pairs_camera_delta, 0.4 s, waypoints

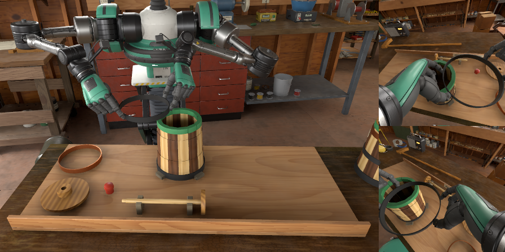R -224 -47 909, 46 65 61, 31 52 -79, 37, tips 13 8 124, 21 82 126, 6 37 69, -9 34 64, -20 35 59. L -69 -81 966, -45 84 30, -44 -50 74, 36, tips 14 -9 125, 21 -84 126, 5 -37 68, -10 -35 64, -20 -35 58. Base. Camera 1440, -1 -86 -52

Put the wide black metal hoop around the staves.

R: position x=+112 y=+7 z=+12 rotation rx=+0.6 ry=+6.8 rz=+3.7 grip=-15 thumb thumb_x=+11 thumb_y=+3 thumb_z=+0 index index_x=+2 index_y=-3 index_z=+0 middle middle_x=+0 middle_y=+0 middle_z=+0 ring ring_x=+0 ring_y=+0 ring_z=-1 little little_x=+1 little_y=+0 little_z=+1 | L: position x=+106 y=+18 z=-8 rotation rx=-0.2 ry=+6.7 rz=+5.0 grip=-15 thumb thumb_x=+10 thumb_y=-5 thumb_z=+0 index index_x=+2 index_y=+6 index_z=+0 middle middle_x=+0 middle_y=+0 middle_z=+0 ring ring_x=+0 ring_y=+0 ring_z=-1 little little_x=+1 little_y=+0 little_z=+1 | base forward=+0 left=+0 turn_left=+0.0
